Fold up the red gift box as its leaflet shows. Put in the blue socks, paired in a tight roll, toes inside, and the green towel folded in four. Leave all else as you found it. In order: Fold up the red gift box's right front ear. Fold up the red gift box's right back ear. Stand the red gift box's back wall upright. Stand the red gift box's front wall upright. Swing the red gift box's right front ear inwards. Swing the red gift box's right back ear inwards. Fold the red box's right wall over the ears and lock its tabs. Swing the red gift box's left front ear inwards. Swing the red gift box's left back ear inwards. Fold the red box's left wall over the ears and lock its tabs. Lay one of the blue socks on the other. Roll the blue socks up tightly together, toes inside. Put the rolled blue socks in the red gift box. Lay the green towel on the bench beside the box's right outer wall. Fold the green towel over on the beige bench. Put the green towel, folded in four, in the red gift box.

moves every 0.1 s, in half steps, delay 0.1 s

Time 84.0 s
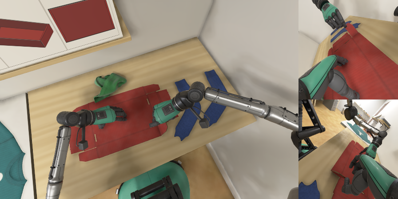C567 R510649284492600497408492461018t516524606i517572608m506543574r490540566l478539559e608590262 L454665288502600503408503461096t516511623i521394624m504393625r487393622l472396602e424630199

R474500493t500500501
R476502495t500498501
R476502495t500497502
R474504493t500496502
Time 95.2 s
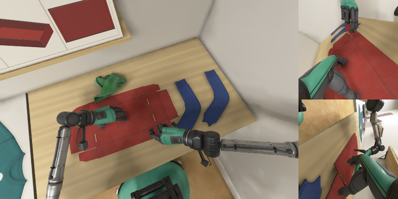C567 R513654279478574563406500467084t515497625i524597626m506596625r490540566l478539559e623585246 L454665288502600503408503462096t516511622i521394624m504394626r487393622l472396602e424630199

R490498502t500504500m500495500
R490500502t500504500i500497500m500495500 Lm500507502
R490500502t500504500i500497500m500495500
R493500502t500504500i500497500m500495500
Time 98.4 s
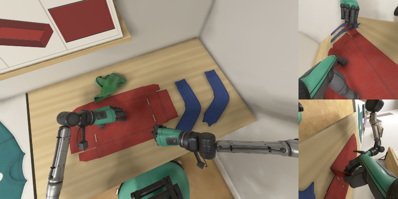C567 R509653277478574563406500467000t515536624i523551624m506550625r490540565l479539559e621588249 L454665288502600503408503462096t516511622i521394624m504394625r487393622l472396602e424630199

R497500503m499483489r500500497l501500497
Rm499482489r500500497l501500498
Rt504531484l500500498 L498534496
Rr500500497l500500498
Rl500500498
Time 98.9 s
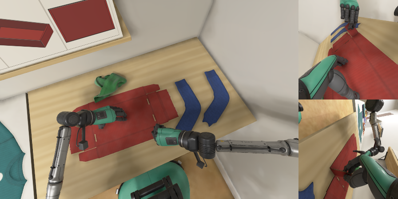C567 R509652278478574563406500467000t516538623i527549623m507549625r490540560l479539554e620588249 L454665288502600503408503461096t516511622i521394624m504394625r487393622l472396602e424630199

R499504504498500499500 Lm499505502
R498502506494500498500r500501498l500501498
R499502510490500496500
R495500514486500495500
R495498517481500494500i493488494m497483490r499501499l500501499e487492518
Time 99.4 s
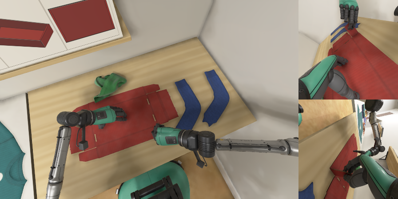C567 R509652278478576561406500466000t516538623i527549623m507549625r491540558l479540552e620588249 L454665288502600503408503462096t515511622i521394624m504394625r487393622l472396602e424630199

R494498519478500492500e483494522
R494498522478500492500e483494522
R492498522475500492500m497483489r500502499l500501500
R492498525475502492500
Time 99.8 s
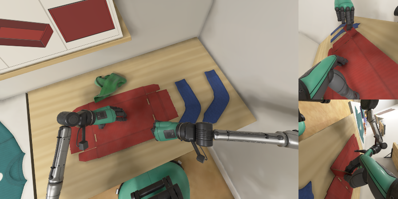C567 R508652280482585550406500466000t515538623i521550624m507550625r490541557l478541551e618587253 L454665288502600503408503462096t515511622i521394624m504394625r487393622l472396602e424630199

R492498525477502493500 Lm500505503
R492500525478500492500
R490500526478500492500
R490500526478500492500 Lt502497501
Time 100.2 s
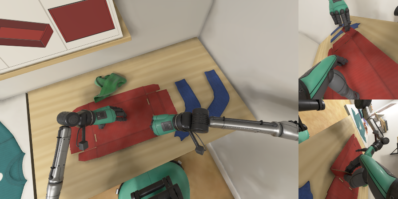C567 R507651282487592536406500466000t516538623i521550624m507549625r490543556l478542551e614586257 L454665288502600503408503462096t515511622i521394624m504394625r487393622l472396602e424630199

R492502525480502493500
R492502522483502495500
hold
Lm500504502
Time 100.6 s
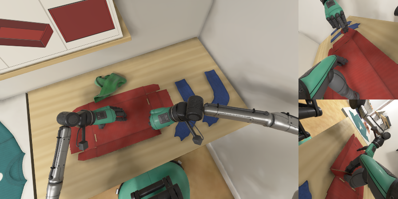C567 R506651285492597523406500466000t516538623i521550624m507550625r490543556l478542551e610587261 L454665288502600503408503461096t515511622i521394624m504394626r487393622l472396602e424630199

hold
Rt503531484 Lt502497500
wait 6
Rt502531485i499488494
Lm500505502
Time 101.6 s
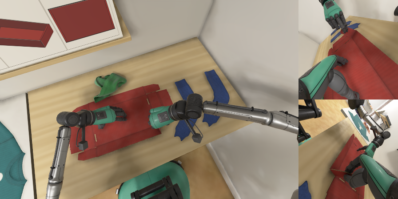C567 R506651285492597522406500466000t515538623i521550624m507550625r490543556l478542551e609588261 L454665288502600503408503462096t516511622i521394624m504393625r487393622l472396602e424630199

R496504510498500499500
R497504513493500496500i495491495m497483489
R496504520486500495500 Lt503497501
R493506526477502493500
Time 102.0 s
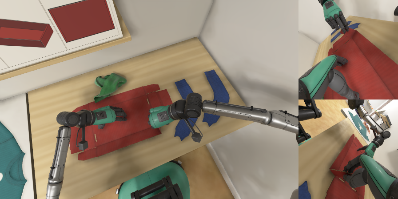C567 R506651285493598520406500466000t516537623i525549623m507549625r490543556l478542551e609588262 L453665288502600503408503462096t516511622i521394624m504393625r487393622l472396602e424630199

R489508530472502489500i497489495
R488510532470500489500 Lt503497501
R488510532470500489500
R489512530470502489500
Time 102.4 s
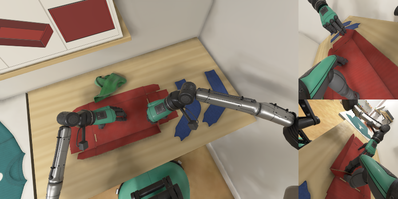C567 R505652289499600503406500466000t515538623i523550624m507550625r490543556l478542551e602590267 L454665288502600503408503462096t516511622i521394624m504394625r487393622l472396602e424630199

R491514529470502489500
R491516529470502489500e446510525
R492518527471500488500
R490520526471500488500
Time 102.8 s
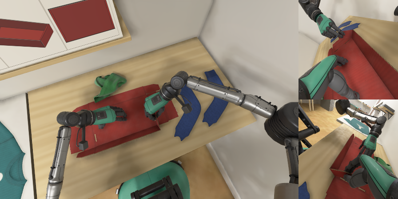C567 R504653292506598481406499467000t515538623i523550624m507550625r490543556l478542551e592593272 L454665288502600503408503462096t516511622i521394624m504394625r487393622l472396602e424630199

R492520525470500489500
R492522525470502489500
R492524522472502489500
R493524520474500490500
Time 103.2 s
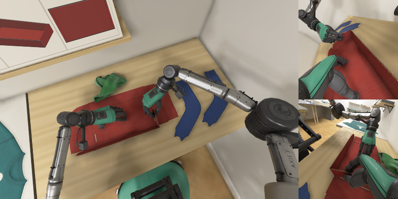C567 R502655296513591461406499466000t516538623i523550624m507550625r490543556l478542551e580596275 L454665288502600503408503462096t516511622i521394624m504394625r487393622l472396602e424629199

R493522517475500489500
R494522516477500490500
R495522514479500490500
R497520513483500493500
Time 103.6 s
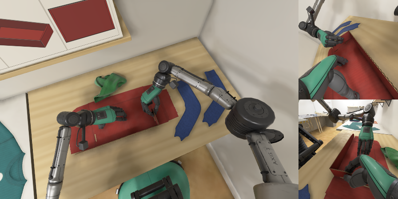C567 R501658298519582446406499466000t515538623i523550624m507550625r490543556l478542551e567599276 L454665288502600503408503462096t516511622i521394624m504394625r487393622l472396602e424629199

R498516509487500494500
R498512506
Lm500504502
hold
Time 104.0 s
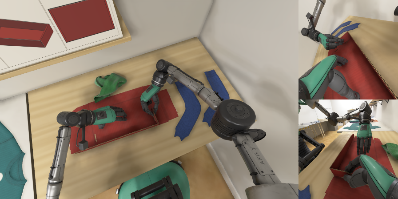C567 R501660299521576438406499466000t515538623i523550624m507550625r490543556l478542551e558601276 L454665288502600503408503462096t516511622i521394624m504394625r487393622l472396602e424629199

hold
hold
Rt501530485m497482488
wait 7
R500504503507500501500
R501500498513500503500
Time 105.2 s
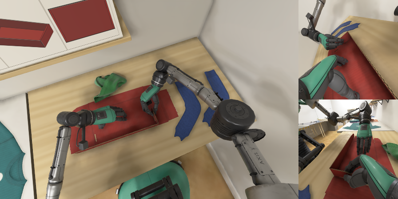C567 R501660299522576439406499466000t515538623i523550624m507550625r490543556l478542551e558601276 L454665288502600503408503462096t516511622i521394624m504394625r487393622l472396602e424629199

R504494495522502506500
R504490493527502508500e584478501
R506488490533500511500e588474497
R506486487535500512500e583476490
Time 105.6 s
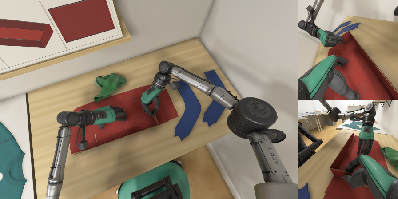C567 R502657298517586452406500466000t515538623i523550624m507550625r490543556l478542551e570598276 L454665288502600503408503462096t516511622i521394624m504394625r487393622l472396602e424630199

R506486484535500512500e580478485
R506488484535502512500
R506490484532502512500
R505492486528500511500
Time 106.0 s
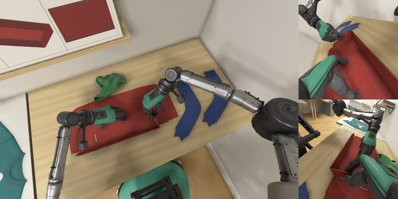C567 R503654294510596474406500467000t515538623i523550624m507550625r490543556l478542551e586594274 L454665288502600503408503462096t516511622i521394624m504394625r487393622l472396602e424630199

R502496491517500507500
hold
hold
R499504504500500500500
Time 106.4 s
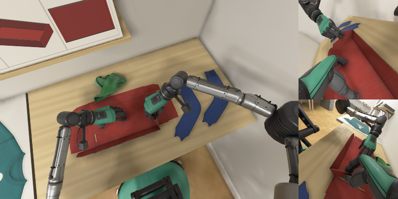C567 R503653292505599484406500467000t515538623i523550624m507550625r490543556l478542551e593592271 L454665288502600503408503462096t516511622i521394624m504394625r487393622l472396602e424630199

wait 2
Rt500527488i497491495m498483489 Lm499504503
Rt500513495i499496498m499492495
Rt500499500i501500500m501500500
Ri501501500m500501500 Lm499504502
Rt500499500i500502500m500502500
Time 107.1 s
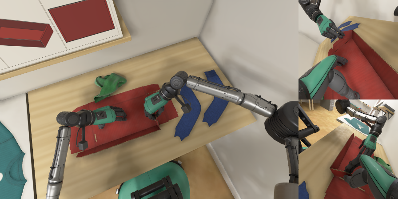C567 R503653292505599485406500467000t515536624i524550624m507550625r490543556l478542551e593592271 L454665288502600503408503462096t516511622i521394624m504394626r487393622l472396602e424630199

Rt500499500i500503500m500502500
Rt500497499i500504500m500504499
Rt500490500i501511501m500513500r500500503l501498502
Rt500484500i500516501m499518500r500499504l500499503
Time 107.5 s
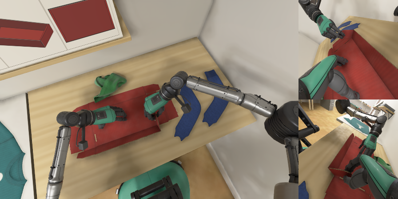C567 R503653293505599485406500467006t515533623i523554624m507554625r490543556l478542551e593592271 L454665288502600503408503462096t516511622i521394624m504394625r487393622l472396602e424630199

Rt500483501i500520502m499520501r500498507l501498505
Rt500484501i500520501m500519500l500499503
Rt500484500i500519500m500518500r500500503l501498503
Rt500487500i500514500m500513500r500500502l501499503
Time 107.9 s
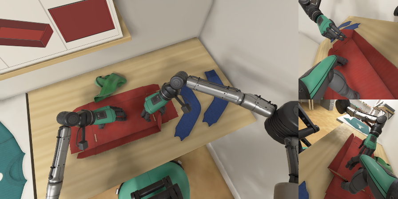C567 R503653292505599485406500467051t515513625i524578626m506579625r490541563l478540556e593592271 L454665288502600503408503462096t516511622i521394624m504394625r487393622l472396602e424630199

Rr500500502
Rm500503500
Rr500499501l500500501
Rr500499501 Lm499504501
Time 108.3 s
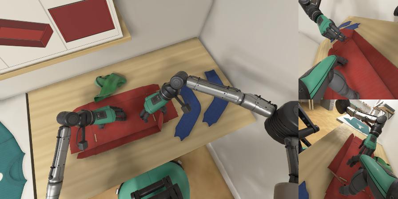C567 R503653293505599485406500467072t515502624i524589626m506589625r490541565l479539559e593592271 L454665288502600503408503462096t516511622i521394624m504394625r487393622l472396602e424630199

R503498505
R508494507
R511486509503500500500
R514480512506500502500
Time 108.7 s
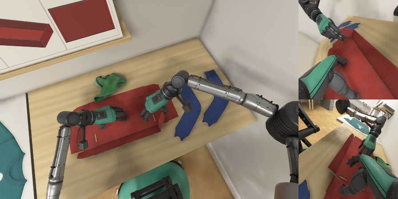C567 R505652293505599485406500467072t515502624i524589626m506589625r490540566l479538559e594591271 L454665288501600503408502462096t516511622i521394624m504394624r487393622l472396602e424630199

R515474516509500502500 Lm499504503
R514472517510500504500t500502500
R508470521510500504500
R507472522512498505500t500502500
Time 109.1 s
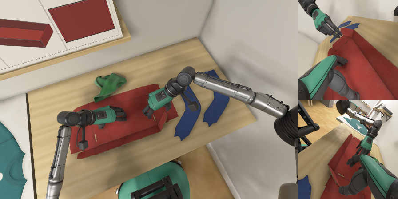C567 R507647296503600492406500467071t515503624i524589626m506589625r490540566l479538559e598589270 L454665288502600503408503462096t516511622i521394624m504394625r487393622l472396602e424630199

R507480525512498505500
R506490527510500504500
R503498527506502502500
R505500528
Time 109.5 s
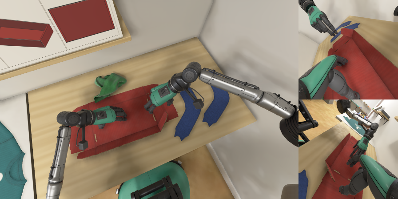C567 R509643300500600499406500466070t515504624i524589626m506589625r490540566l479538559e600587268 L454665288502600503408503462096t516511622i521394624m504394625r487393622l472396602e424630199

R503504530499500502500
R502504531499502502500
R501506533497502503500
R501504535e489496506
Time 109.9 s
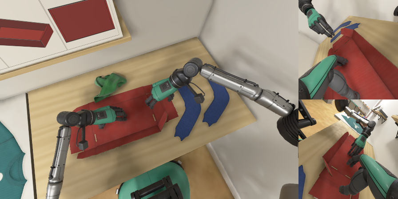C567 R509643306498600500405498467070t515504624i524589626m506589625r490540566l479538559e599588269 L454665288502600503408503462096t516511622i521394624m504394625r487393622l472396602e424630199

R500506537500502503500
R498506538500502503500 Lm500504503
R497510540
R496512541499502502500
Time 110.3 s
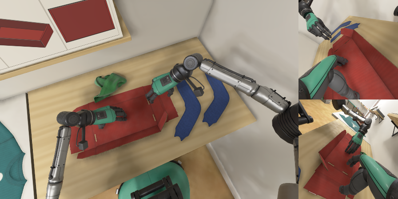C567 R510643313496600499405496468070t515504624i524589626m506589625r490540566l479538559e596588271 L454665288502600503408503462096t516511622i521394624m504394625r487393622l472396602e424630199

R495512536499502502500
R498510527 Lm499504502
R498506517
hold
